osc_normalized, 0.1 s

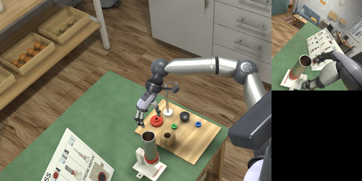R 514 -163 278, -20 13 -97, 51 86 1, 64, tips 11 1 105, 20 78 106, 6 77 106, -8 34 54. Base. Camera 52 589 1401, 38 -56 -73, -89 -44 -12

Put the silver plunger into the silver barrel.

[0.023, -0.127, -0.011, 0.124, 0.109, -0.211, -0.55, 0.000, 0.000, 0.000, 0.000, 0.000, 0.000, 0.000, 0.000, 0.000, 0.000, 0.000, 0.000, 0.000, 0.000, 0.000]
